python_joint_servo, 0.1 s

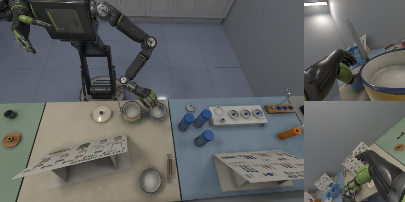R joints 108 32 -67 134 -128 88 -12, 410 22 1333, 44 87 -23, 85 -49 -18, 96, tips 15 -12 123, 21 106 124, 4 106 125, -13 107 122, -28 104 102. L joints 34 59 -62 99 155 88 -63, 530 478 933, 55 51 -67, -30 -62 -72, 37, tips 15 -22 124, 21 -72 126, 4 -74 125, -12 -72 122, -28 -75 109. Torso joints 464. Base. Camera 948 403 1764, -48 9 -87, 6 100 7
right.servo_j([1.880, 0.565, -1.163, 2.343, -2.232, 1.530, -0.216])
right.gripper.move(0.096)
right.move_thumb(0.015, -0.012, 0.123)
right.move_index(0.021, 0.106, 0.124)
right.move_middle(0.004, 0.106, 0.125)
right.move_ring(-0.013, 0.107, 0.122)
right.move_little(-0.028, 0.104, 0.102)
left.servo_j([0.599, 1.024, -1.084, 1.736, 2.702, 1.542, -1.099])
left.gripper.move(0.037)
left.move_thumb(0.015, -0.022, 0.124)
left.move_index(0.021, -0.072, 0.126)
left.move_middle(0.004, -0.074, 0.125)
left.move_ring(-0.012, -0.072, 0.122)
left.move_little(-0.028, -0.075, 0.109)
torso.move(0.464)
base.move(0.000, 0.000, 0.000)

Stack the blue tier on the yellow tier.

left.servo_j([0.578, 0.997, -1.091, 1.689, 2.679, 1.533, -1.067])
left.gripper.move(0.030)
left.move_thumb(0.015, -0.027, 0.123)
left.move_index(0.021, -0.069, 0.125)
left.move_middle(0.004, -0.072, 0.125)
left.move_ring(-0.012, -0.071, 0.122)
left.move_little(-0.028, -0.073, 0.109)
